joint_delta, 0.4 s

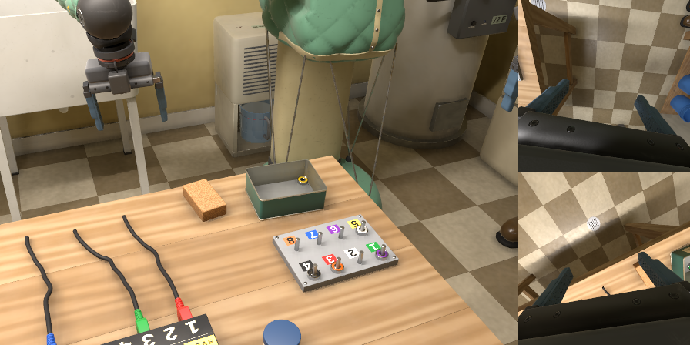R joints 25 91 -19 106 98 -93 22, 601 -666 129, -1 12 -99, 10 99 11, 110. L joints 99 28 -87 90 98 -97 63, 827 31 221, 0 0 -100, 0 100 0, 110. Torso joints 541. Camera 1512 -681 655, -77 23 -59, 26 97 4

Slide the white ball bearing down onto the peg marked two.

R627435397496467464514500 T499
